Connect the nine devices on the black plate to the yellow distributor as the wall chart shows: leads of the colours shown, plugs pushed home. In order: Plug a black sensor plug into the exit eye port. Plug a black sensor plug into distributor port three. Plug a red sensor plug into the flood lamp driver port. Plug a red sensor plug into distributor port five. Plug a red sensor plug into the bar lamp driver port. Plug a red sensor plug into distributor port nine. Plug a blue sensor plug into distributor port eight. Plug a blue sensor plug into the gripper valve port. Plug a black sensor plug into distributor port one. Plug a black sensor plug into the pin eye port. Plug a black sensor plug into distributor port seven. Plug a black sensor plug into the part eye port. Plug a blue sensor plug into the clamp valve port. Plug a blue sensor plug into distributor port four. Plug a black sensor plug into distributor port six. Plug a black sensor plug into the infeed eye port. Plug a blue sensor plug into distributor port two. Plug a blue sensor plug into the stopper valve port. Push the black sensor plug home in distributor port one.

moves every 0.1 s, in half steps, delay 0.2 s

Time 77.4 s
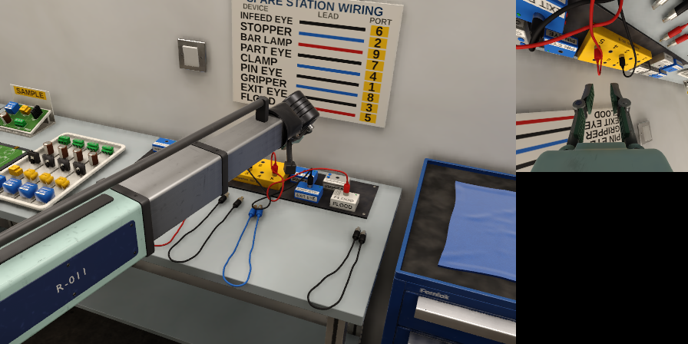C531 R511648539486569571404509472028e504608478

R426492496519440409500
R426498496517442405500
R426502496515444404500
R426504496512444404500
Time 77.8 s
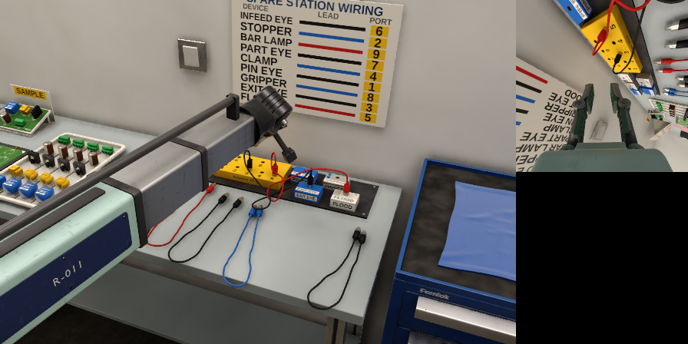C531 R500644538494565576434554448028e489608473

R425506497507446402500
R427508498504448401500
R427512498501450401500
R430518498498450400500
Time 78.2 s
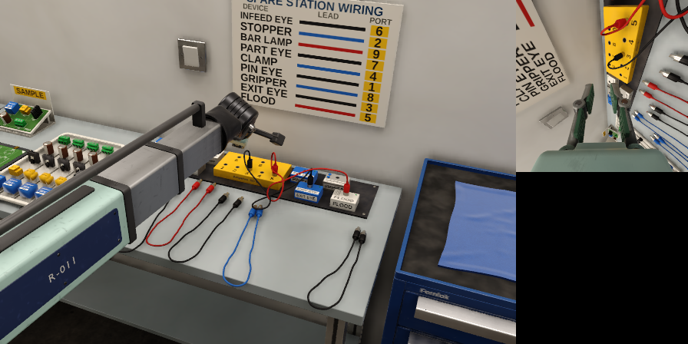C531 R489645537505561579489579440028e473610470

R435528498494452400500
R441538497491452399500
R448548497488454398500
R455554498484456399500
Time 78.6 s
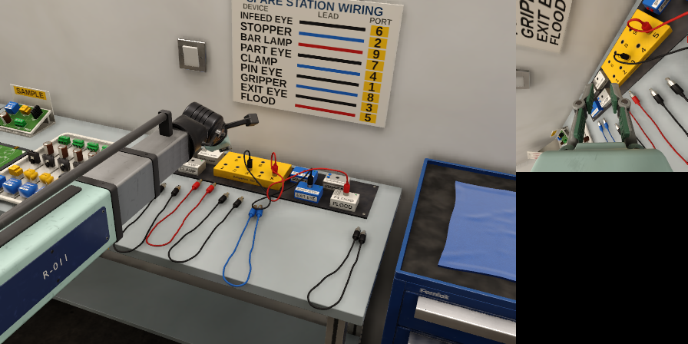C531 R478648537515557581547568443028e459616468

R467564498482460404500
R477568499483464413500
R486572499486474434500
R490572499489482456500
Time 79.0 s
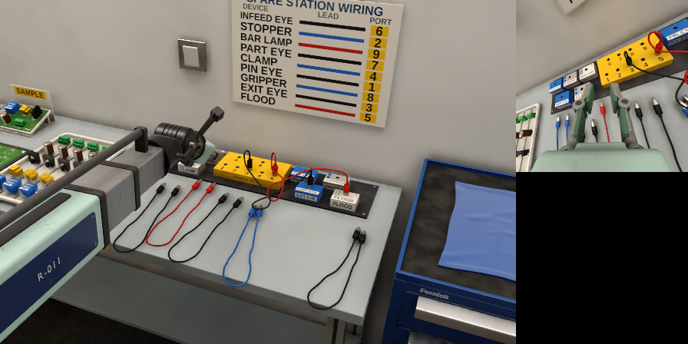C531 R471657537526552581586526456028e448626467

R496558500493492476500
R498540501
R500522500
hold
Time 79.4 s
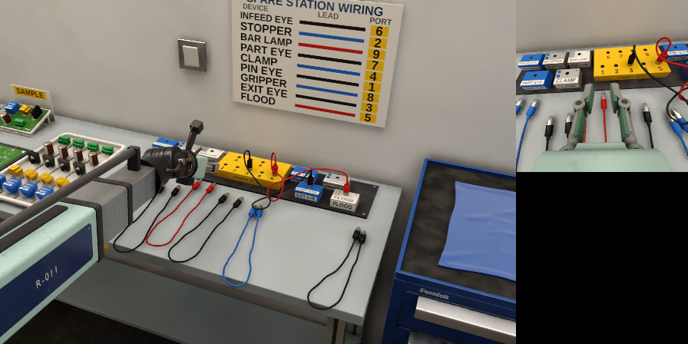C531 R470668537531550581593501464028e446635467

hold
hold
R500512500
R499524498
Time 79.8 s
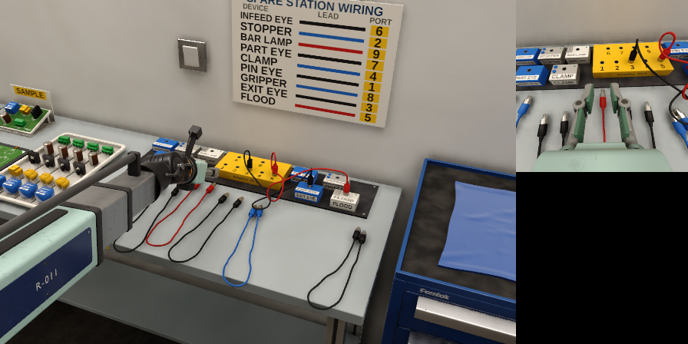C531 R470670537531550581593500464028e446636467

R499536498
R499544498498500501500
R499548498
R501546497
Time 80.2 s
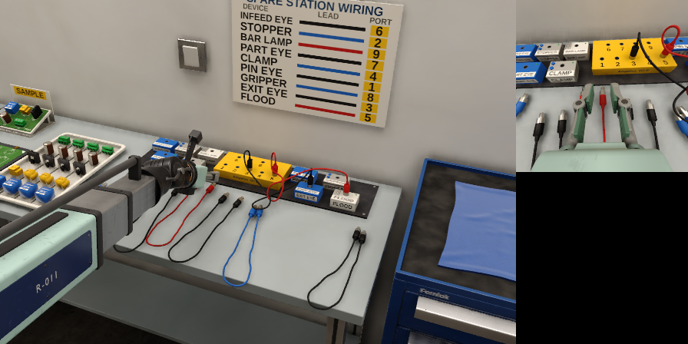C531 R470674537531550581593500464028e446640467

R501540497
R500530500
R500518500
hold
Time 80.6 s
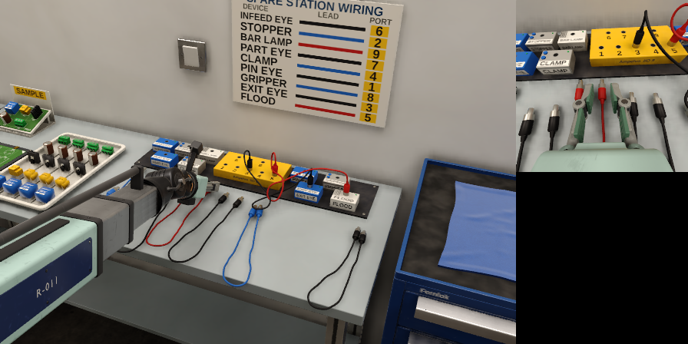C531 R470681536531550581593500464028e446645467

hold
R500502500
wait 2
R500500500500500500472
hold
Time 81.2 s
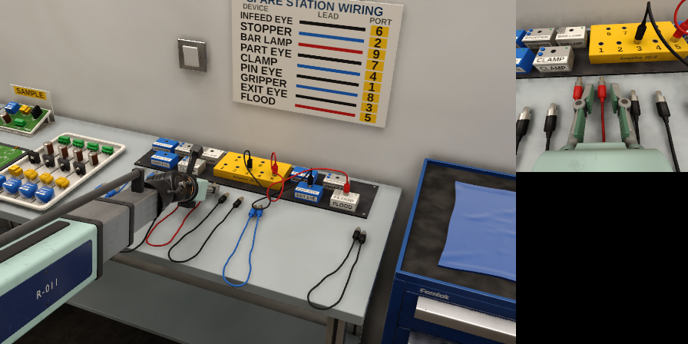C531 R470682536531550580593500464028e446646467

hold
hold
hold
hold
hold
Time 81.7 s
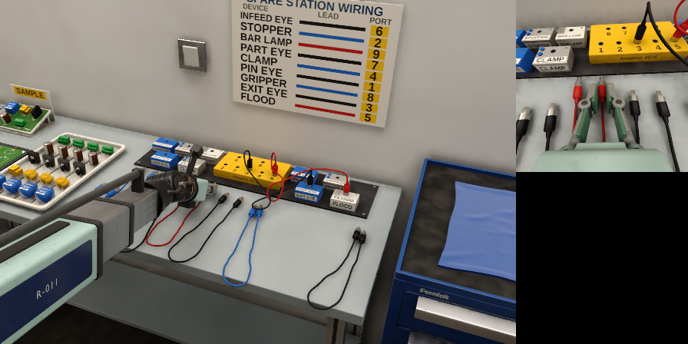C531 R470682536531550580593500464013e446646467

hold
R500482500
R500460500501500502500
R500432500502506515500
R500414500505514534500
R499410503507526558500
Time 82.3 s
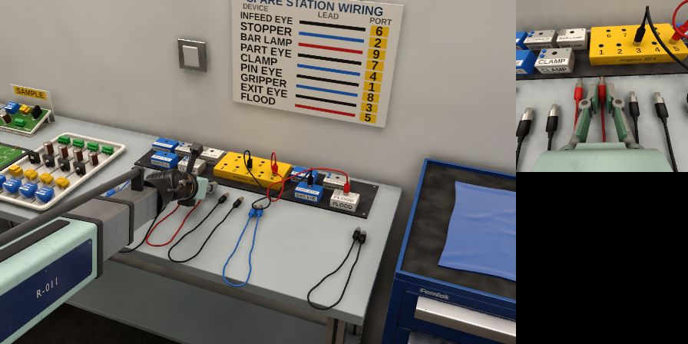C531 R470679536531551580593501464013e446642467

R498416505512536578500
R498424513510544591500
R497432520509550596500
R497438531507554597500
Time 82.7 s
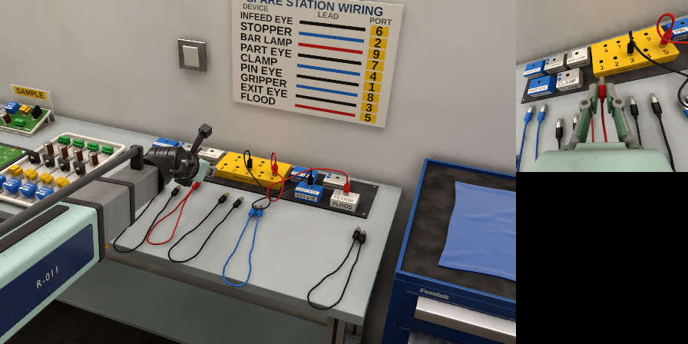C531 R470665537526556579582531451013e449628469

R496446541504558597500
R497454552500560594500
R498464561498562593500
R498474565494566591500
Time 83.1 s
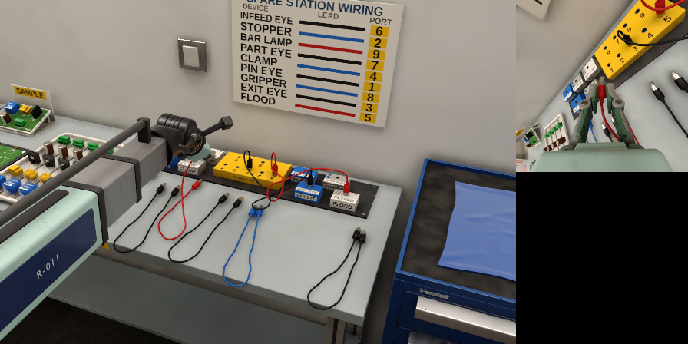C531 R469655542516564575538566435013e453616477

R497482568493568589500
R497490571489570587500
R498494573487574583500
R498498573484576581500
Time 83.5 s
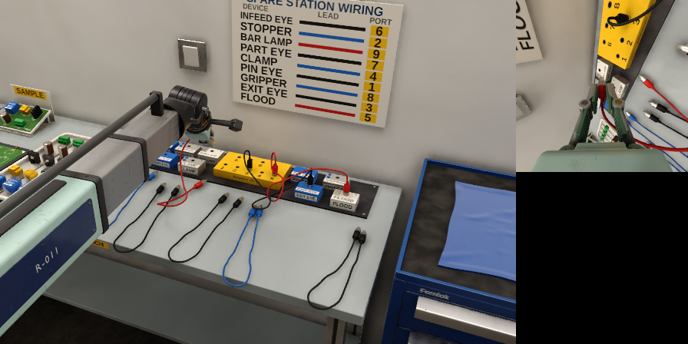C531 R469651552508572569478568430013e458609491

R498502573481578580500
R499508572479580576500
R498516570479582572500
R499532567478578563500
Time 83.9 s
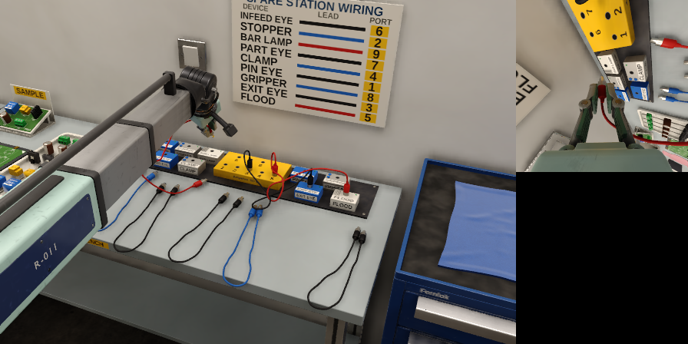C531 R469651564500580560426541447013e462606507

R498550561479570553500
R499564547486550536500
R501570530
R501558513498512508500
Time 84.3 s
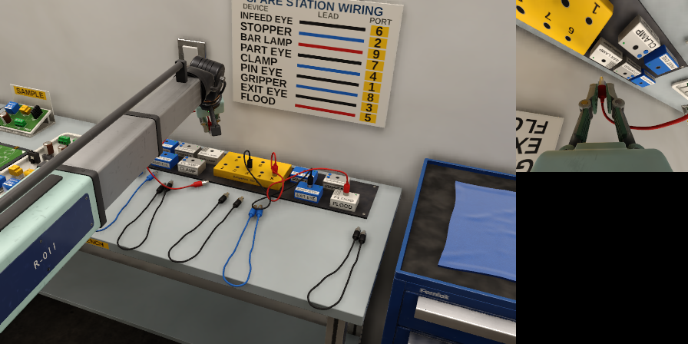C531 R468656574495586552402506480013e464609522

R501540506
R501522502
hold
R500504500
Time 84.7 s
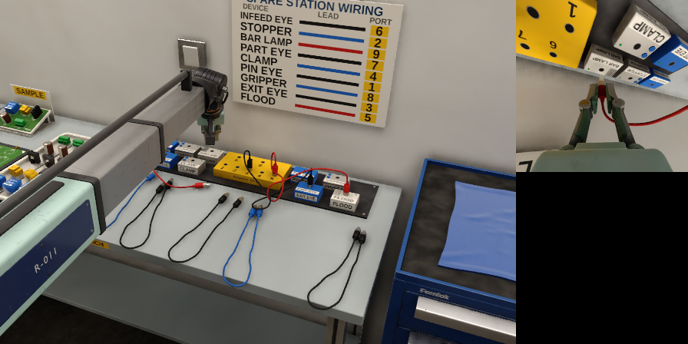C531 R468665577494586550401500489013e465616524

hold
hold
hold
hold
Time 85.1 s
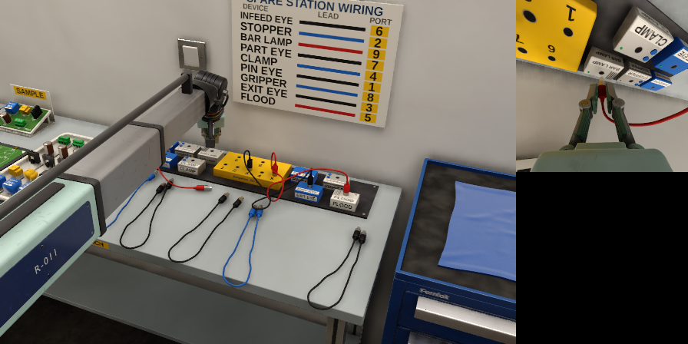C531 R469666577494586550401500489013e465616524

hold
hold
hold
R500506500
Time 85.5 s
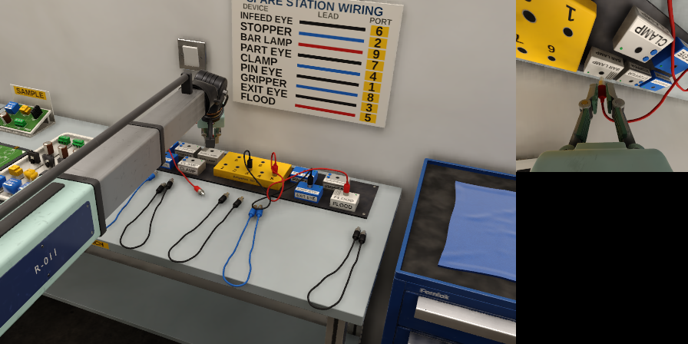C531 R468666577494586550401500489013e465616524

R500510500
R500516500
R500518500
R502520499
R502524499
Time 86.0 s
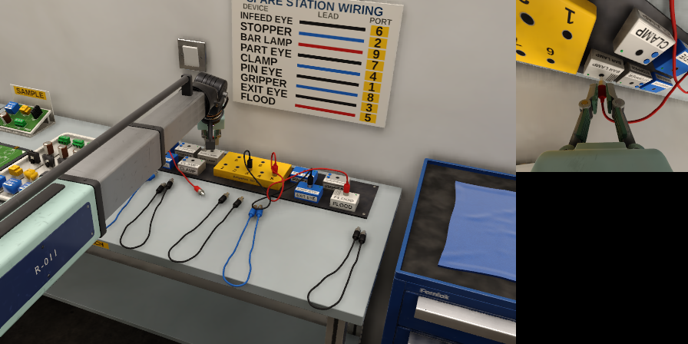C531 R468668577494586550401500489013e465618524

R500526500
R500528500
R500528500
R500528500
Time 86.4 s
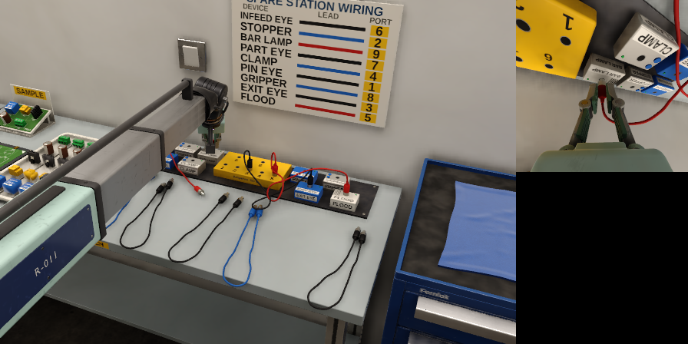C531 R469670577494586551401500489013e465620524

R500526500496500500500
hold
R500510500
R500502500
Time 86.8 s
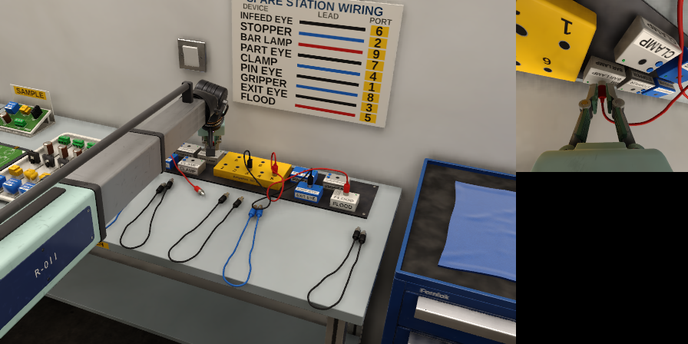C531 R469672577494585552401500489013e465622524

R500498500
R500494500
hold
hold
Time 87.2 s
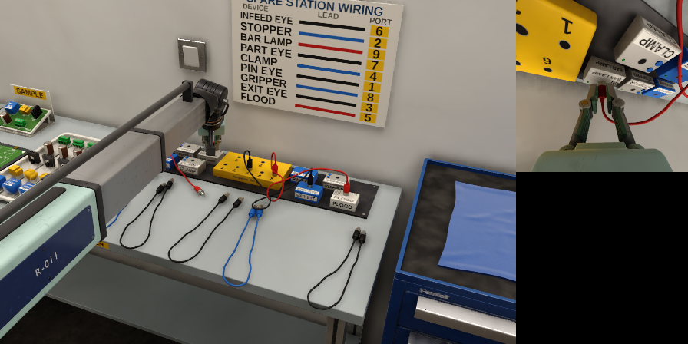C531 R469672577494586550401500489013e465621524

R500500500
R500506500
hold
hold
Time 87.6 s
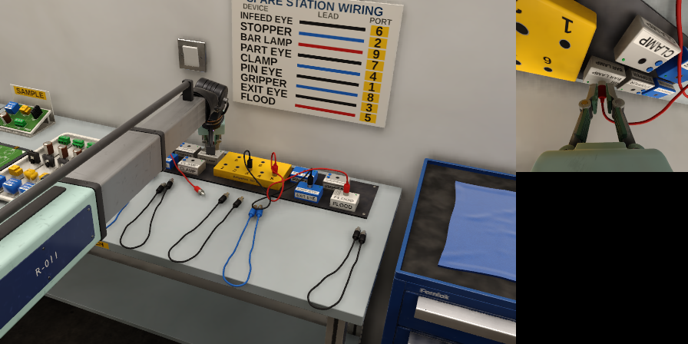C531 R469671577494586550401500489013e465621524

hold
R500508500500500500515
hold
hold
R500502500
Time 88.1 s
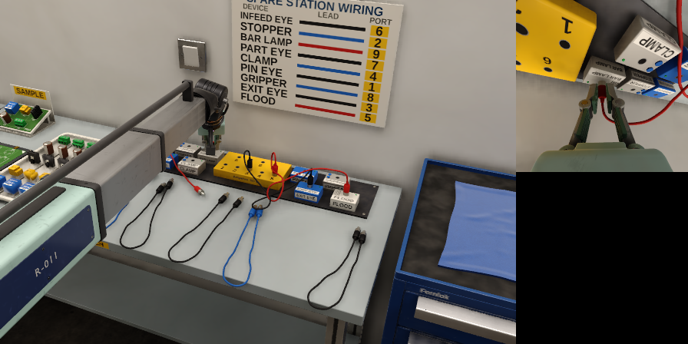C531 R469672577494586550401500489016e465621524

hold
hold
hold
R502482495
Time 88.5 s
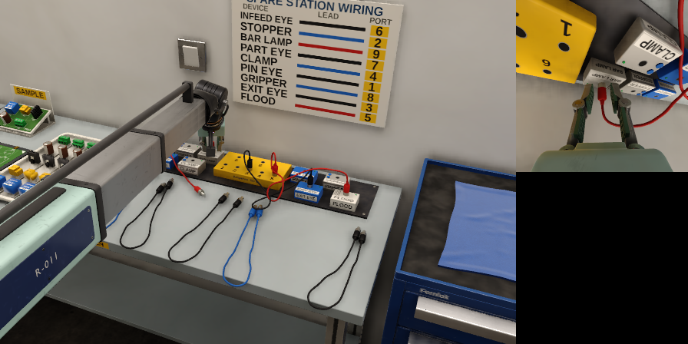C531 R469672577494586550401500489028e465622524

R500460488
R502426478
R500400468495498498500
R497394451475486496500
R491404432451474491500
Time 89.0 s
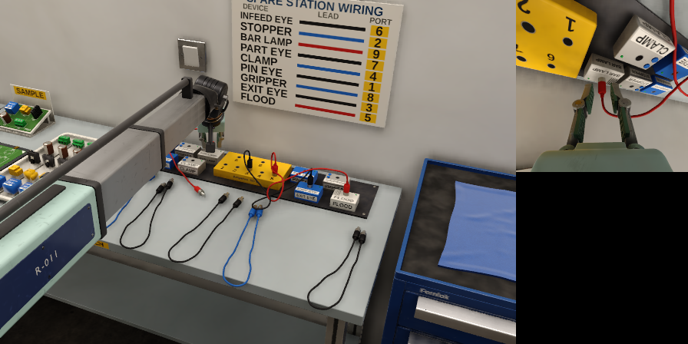C531 R469665575494586550401500489028e465613522

R484430415428462483500
R479456402415454477500
R476482396412450470500
R475502395410450463500
